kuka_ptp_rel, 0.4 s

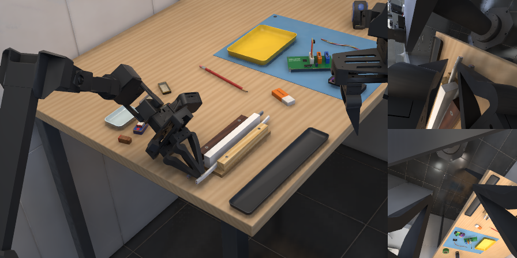R joints 61 22 61 2 96 61, 279 -55 243, -2 2 -100, 0 100 2, 66. L joints 14 46 81 47 87 -40, 435 223 30, -53 -63 -57, 32 48 -82, 17. Camera -329 148 711, 79 8 -60, 4 -100 -8

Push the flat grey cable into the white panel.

L: PTP_REL {A1 -0.84, A2 -0.23, A3 -1.35, A4 -0.68, A5 2.05, A6 0.98}
L: GRIP(19.7)
